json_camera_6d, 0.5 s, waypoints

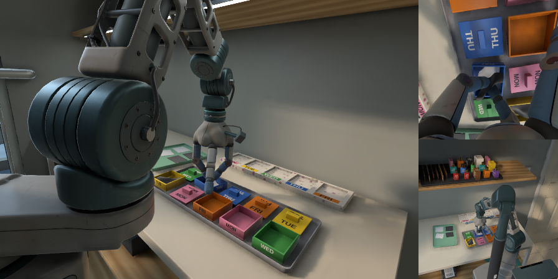R 7 100 638, -5 96 28, -100 -6 5, 1, tips 0 -9 157, 126 0 136, 0 10 157, -128 0 134. Base. Camera 1102, 5 -96 -28
{"arm": {"position": [0.007, 0.100, 0.638], "rotation": [-0.070, 0.273, -0.960, -0.996, -0.064, 0.054], "gripper": 0.001, "thumb": [0.000, -0.009, 0.157], "index": [0.126, 0.000, 0.136], "middle": [0.000, 0.010, 0.157], "ring": [-0.128, 0.000, 0.134]}, "base": [0.000, 0.000, 0.000]}

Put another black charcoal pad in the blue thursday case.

{"arm": {"position": [0.006, 0.117, 0.644], "rotation": [-0.069, 0.281, -0.957, -0.996, -0.067, 0.052], "gripper": 0.000, "thumb": [0.000, -0.007, 0.156], "index": [0.126, 0.000, 0.136], "middle": [0.000, 0.008, 0.156], "ring": [-0.128, 0.000, 0.134]}, "base": [0.000, 0.000, 0.000]}
